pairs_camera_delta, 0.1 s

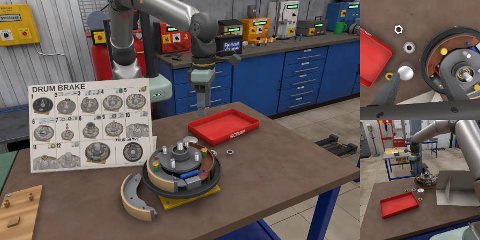R 74 -40 703, 6 89 45, -30 44 -85, 66. Camera 487, -6 -89 -44

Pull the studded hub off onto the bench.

position x=-28 y=-1 z=-35 rotation rx=+0.7 ry=+11.4 rz=+5.7
